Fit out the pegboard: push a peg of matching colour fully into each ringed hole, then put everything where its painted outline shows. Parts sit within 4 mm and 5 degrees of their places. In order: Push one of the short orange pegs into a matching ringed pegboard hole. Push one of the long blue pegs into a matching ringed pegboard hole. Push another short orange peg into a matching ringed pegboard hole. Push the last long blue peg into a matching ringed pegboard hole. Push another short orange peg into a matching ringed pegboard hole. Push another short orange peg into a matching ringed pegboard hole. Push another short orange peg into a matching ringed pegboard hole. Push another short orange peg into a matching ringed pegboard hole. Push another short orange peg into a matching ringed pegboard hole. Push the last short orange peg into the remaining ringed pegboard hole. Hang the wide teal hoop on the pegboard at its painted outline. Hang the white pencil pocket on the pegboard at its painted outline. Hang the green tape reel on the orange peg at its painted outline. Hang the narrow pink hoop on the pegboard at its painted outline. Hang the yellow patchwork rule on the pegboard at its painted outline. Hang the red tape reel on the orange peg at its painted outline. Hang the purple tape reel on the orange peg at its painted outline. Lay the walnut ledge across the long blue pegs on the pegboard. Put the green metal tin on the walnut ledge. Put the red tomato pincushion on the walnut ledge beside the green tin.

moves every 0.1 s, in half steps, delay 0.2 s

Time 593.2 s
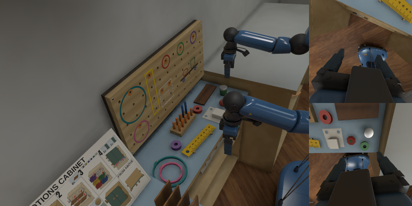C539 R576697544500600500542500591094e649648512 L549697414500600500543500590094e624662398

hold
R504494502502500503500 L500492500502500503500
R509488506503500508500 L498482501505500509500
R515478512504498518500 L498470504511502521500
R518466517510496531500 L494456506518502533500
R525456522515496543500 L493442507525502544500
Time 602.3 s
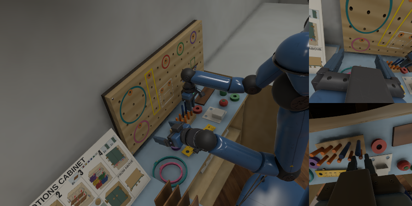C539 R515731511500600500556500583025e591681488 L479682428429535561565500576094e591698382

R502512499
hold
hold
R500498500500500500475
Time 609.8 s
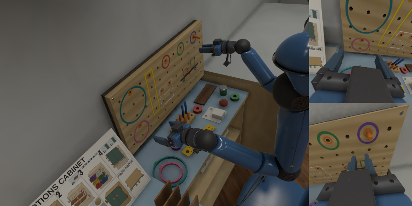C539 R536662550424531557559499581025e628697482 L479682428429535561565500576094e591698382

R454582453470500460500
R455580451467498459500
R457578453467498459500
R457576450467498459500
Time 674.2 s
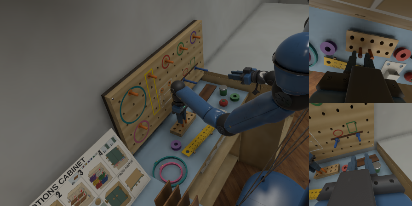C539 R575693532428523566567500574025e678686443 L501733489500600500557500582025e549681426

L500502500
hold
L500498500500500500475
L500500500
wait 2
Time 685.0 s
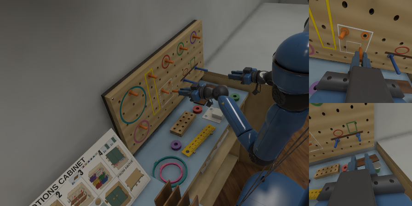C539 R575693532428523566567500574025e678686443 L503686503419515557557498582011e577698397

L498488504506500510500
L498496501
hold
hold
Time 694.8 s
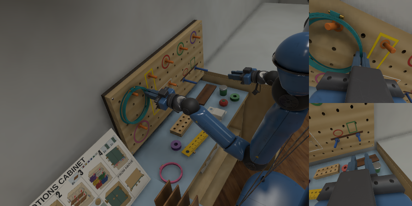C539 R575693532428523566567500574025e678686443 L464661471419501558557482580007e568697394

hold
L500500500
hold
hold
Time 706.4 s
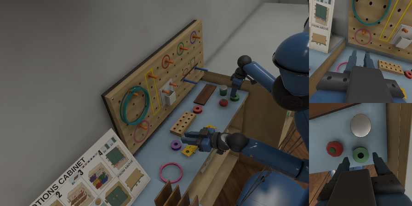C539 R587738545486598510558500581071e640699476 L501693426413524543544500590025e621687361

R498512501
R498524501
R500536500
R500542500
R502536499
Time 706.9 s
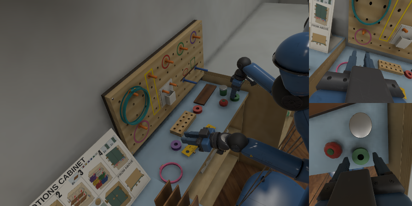C539 R586741545486598510558500581071e640699476 L501693426413524543544500590025e621687361

R502526499
hold
R500502500
R500500500500500500482
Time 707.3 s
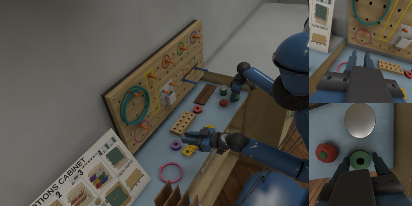C539 R587749545486598510558500581071e641699475 L501693426413524543544500590025e621687361

hold
hold
hold
hold
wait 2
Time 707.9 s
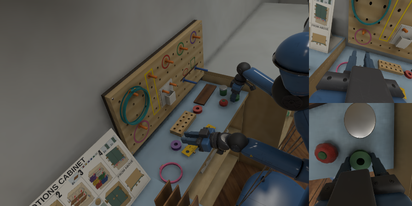C539 R587749545486598510558500581057e641699475 L501693426413524543544500590025e621687361

R500498500500500500494
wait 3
R500484500
R497466500501500502500
R486450496504500507500
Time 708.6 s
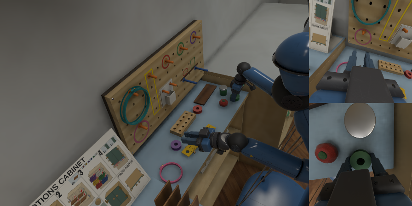C539 R587747545486598510558500581057e641699475 L501693426413524543544500590025e621687361

R475434493509500513500
R457414490515500524500
R441400490520502533500
R433398490523502536500
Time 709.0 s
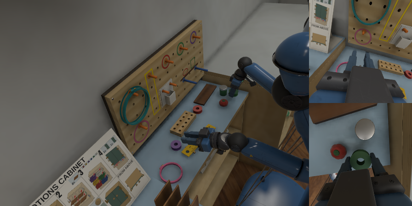C539 R581732544475595517558500581057e642699473 L501693426413524543544500590025e621687361

R428398491526502539500
R427398492527502540500
R428398491527500540500
R428400491528500542500
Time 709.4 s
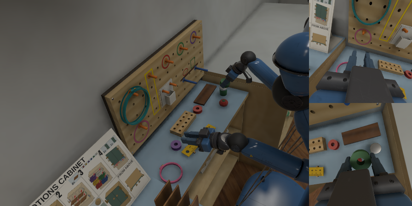C539 R565709542450579535559502580057e645699471 L501693426413524543544500590025e621687361

R428400491530500540500
R430400489530500540500
R431400488530500540500
R434400485530500540500
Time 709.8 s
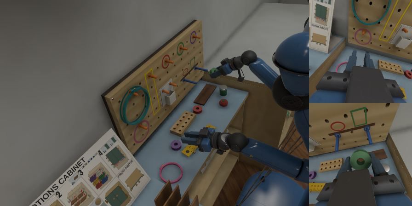C539 R549687540430551550559502581057e645699471 L501693426413524543544500590025e621687361

R436400484531500542500
R437400483531500542500
R442400482531500539500
R446408481529498536500
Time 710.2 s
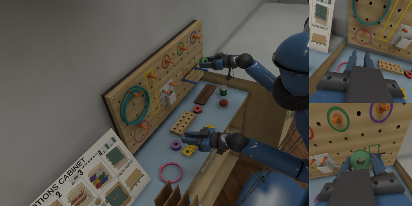C539 R535664536420514558559502581057e642699473 L501693426413524543544500590025e621687361

R453422482525498532500
R467448489517500520500
R477470498509500511500
R489486502
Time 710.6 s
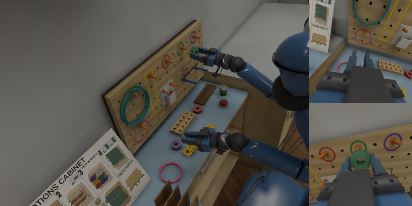C539 R524647533420486558558500581057e635698475 L501693426413524543544500590025e621687361

hold
R502500499
hold
R498500501
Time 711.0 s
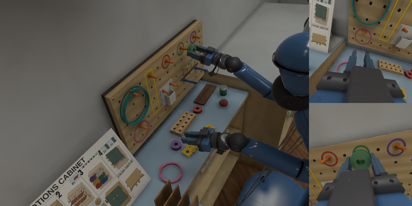C539 R523646533420483557558500581057e633698476 L501693426413524543544500590025e621687361

R491500508
R484500512
R478500517
R473500521
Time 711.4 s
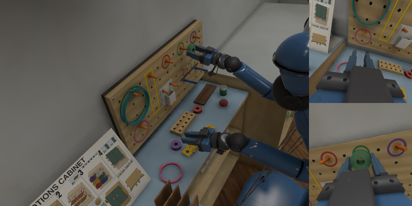C539 R521646534420483557558500581057e633698476 L501693426413524543544500590025e621687361

R472498519
R473500518
R481504514
R489508509500500500512
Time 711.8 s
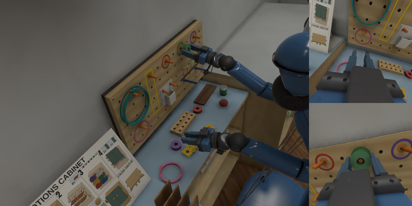C539 R515646538420483557558500581057e627697479 L501693426413524543544500590025e621687361

R495506504
hold
hold
hold
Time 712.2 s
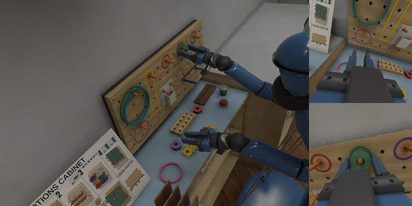C539 R513647540420483557558500581069e624697480 L501693426413524543544500590025e621687361

hold
R515500490 L495508497500498494494
R533500477 L489520491498494486500
R554504464499500498500 L485534486496486471500
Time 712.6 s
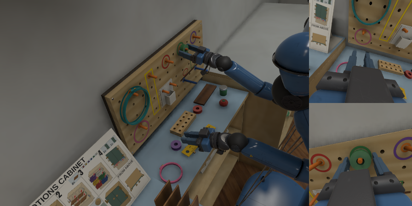C539 R514647539420483557558500581069e626697479 L500694426413526543544499590025e621687362

R574514460497500497500 L481546482496478459500
R592540468493504492500 L479558476496472450500
R603568482490506485500 L478566471496468443500
R607586495484508479500 L478570471496466440500
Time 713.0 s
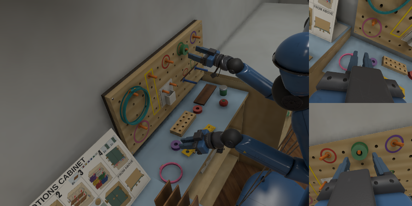C539 R530652531420487559559500581069e642699473 L496704422419551529528491595019e612692367

R605596505482510476500 L481572472497468442500
R603604512479512473500 L481572469497468442500
R601606513479512473500 L480568467497468442500
R596600510483508480500 L479564470497468442500
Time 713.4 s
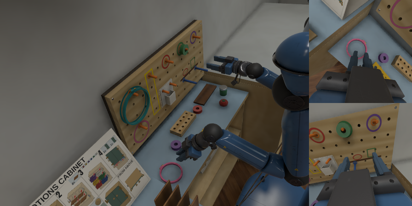C539 R551669531423506563564500577069e661697465 L492718416441580512502487599019e598697376

R586588508487504488500 L481560472500468442500
R563562506 L482552473499470448500
R539538503499502498500 L485544476500474455500
R520518501 L490534485499482469500
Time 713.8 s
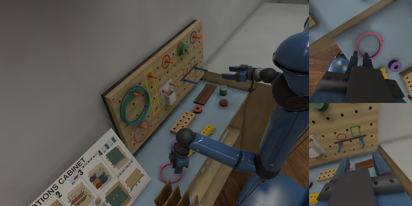C539 R571690533428524565567500574069e676689449 L487733410479598501473493596019e575699386

L495526494500492482500
L500514497
L502502499500498500500
hold
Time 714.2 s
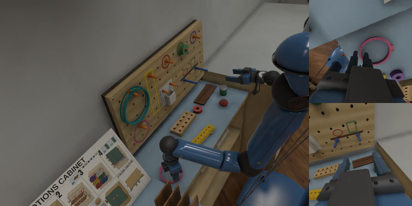C539 R574693533428524566567500574069e678687443 L485740407500600500461500592019e561696388

hold
L498520501
L498540501
L500544500
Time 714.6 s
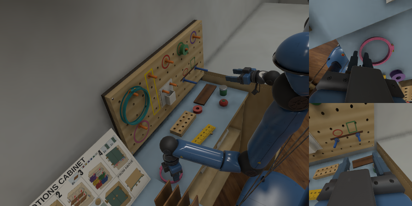C539 R574693533428524566568500574069e678687444 L485742407500600500460500592019e562696388

L500536500
L502520499
L502506499
hold
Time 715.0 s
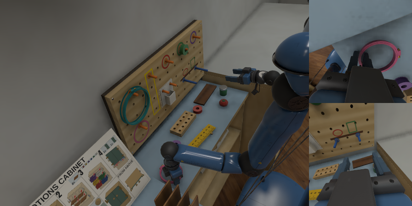C539 R574693533428524566568500574069e678687444 L485749407500600500460500592019e563697388

L498498501500502500481
hold
L500500500500500500500
hold
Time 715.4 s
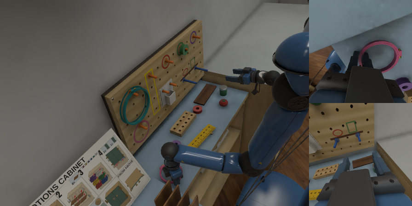C539 R574693533428524566568500574069e678687444 L485749407500600500461500592019e563697388

hold
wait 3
L500486500
L500470500
L497460505504502505500
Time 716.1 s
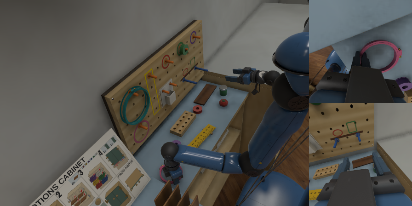C539 R574693533428524566568500574069e678687444 L485749407500600500461500592008e563697388

L491456514509504511500
L483460523520508520500
L475466532532512531500
L470474536538514538500
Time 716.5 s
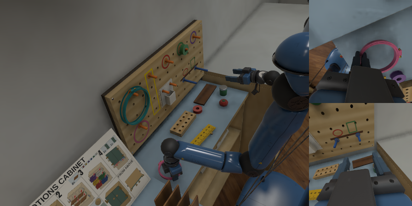C539 R574693533428524566568500574069e678687444 L484740409494600506463493593008e565697387

L466478537544512544500
L466480534548508546500
L467480532548506546500
L467480532548502546500
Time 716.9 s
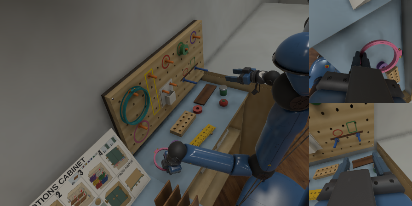C539 R574693533428524566568500574069e678687444 L478735416471590532478461589008e572698385

L467478532548498546500
L465474533546494547500
L466472534543490547500
L467470539535486544500
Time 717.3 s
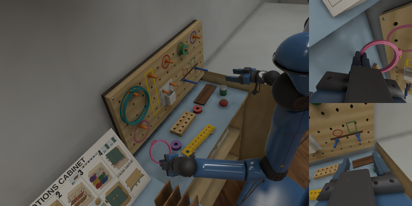C539 R574693533428524566568500574069e678687444 L470730423445558561499428569008e582699383

L470470542528484539500
L473470545523484533500
L473472548518486527500
L476476545511488519500
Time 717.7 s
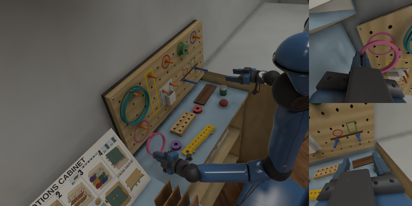C539 R574693533428524566568500574069e678687444 L463723432426519565521415548008e584699383

L481484533505490512500
L489492520502494506500
L495494510
hold
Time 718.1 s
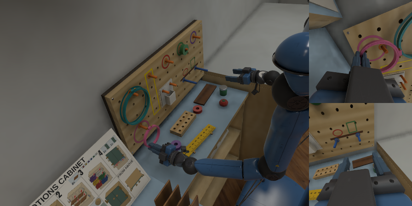C539 R574693533428524566568500574069e678687444 L457719441419501558530414542008e579699384

hold
hold
L491500508500502500500
L480500517499504498500
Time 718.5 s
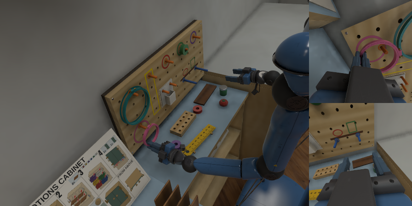C539 R574693533428524566568500574069e678687444 L457718442418500558530414542008e579699385

L473500521
L470500521
L473502521
L478506517
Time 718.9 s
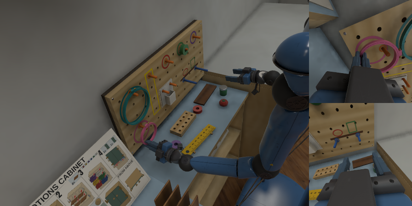C539 R574693533428524566568500574069e678687444 L452718446419501559530414542008e572698387

L487510509
L497514503500500500511
L500510500
hold
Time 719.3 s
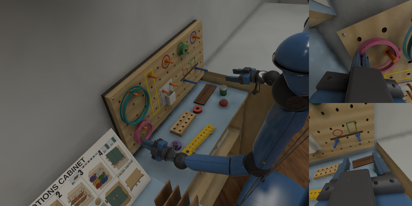C539 R574693533428524566568500574069e678687444 L448720449419501559530414542008e568698388

hold
hold
hold
hold
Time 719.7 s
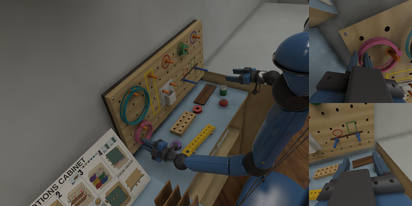C539 R574693533428524566568500574069e678687444 L448721449419501559530415542019e568698388

hold
L513500491
L530500479500500500540
L551500467500502500540
L567502458500504497540
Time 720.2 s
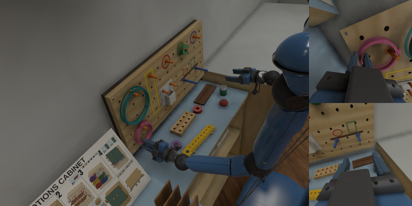C539 R574693533428524566568500574069e678687444 L450721447419501559530415542019e569698388

L578506464498510489540
L580510476494516481535
L574518491491520474500
L569524506488522468500
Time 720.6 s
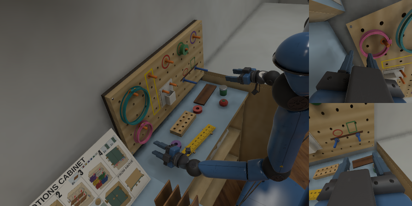C539 R574693533428524566568500574069e678687444 L468722439424509565526413542056e588699382

L564528516481518463500
L558530524475514458500
L553530531470510457500
L551530538465504456500
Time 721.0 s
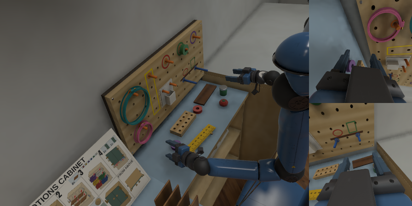C539 R574693533428524566568500574069e678687444 L481728441438533571511414550062e594698381

L548528540461496455500
L547524539458488454500
L546520537458484457500
L547516536460478457500
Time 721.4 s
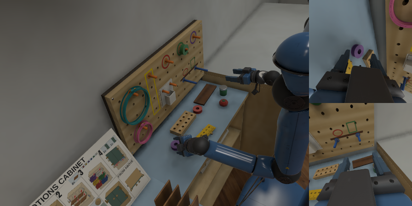C539 R574693533428524566568500574069e678687444 L494734451458573554480435574062e588699380

L550512533460472457500
L555508529462468459500
L559506525466468461500
L558506521471468464500
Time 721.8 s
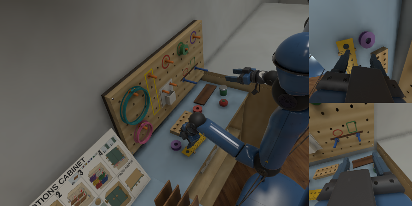C539 R574693533428524566568500574069e678687444 L503737458475593525453465581062e577699388

L551506516478470469500
L536508508486478478500
L521510503492488488500
L510506502
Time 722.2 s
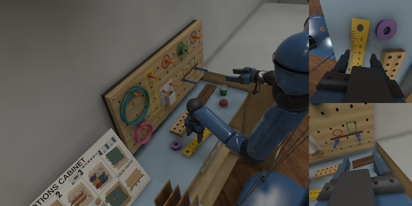C539 R574693533428524566568500574069e678687444 L516739462497600501429497570062e567696401

hold
hold
L501520502
L501538502
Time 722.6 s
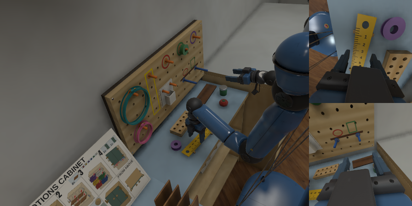C539 R574693533428524566568500574069e678687444 L517739462499600500427499569062e567696402

L500542500502500499500
L500536500
L500522500500500500500
hold
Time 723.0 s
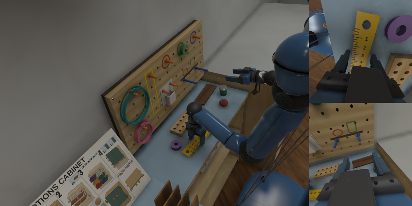C539 R574693533428524566568500574069e678687444 L517748462500600500427500569062e568696401

hold
L500498500500500500483
hold
hold
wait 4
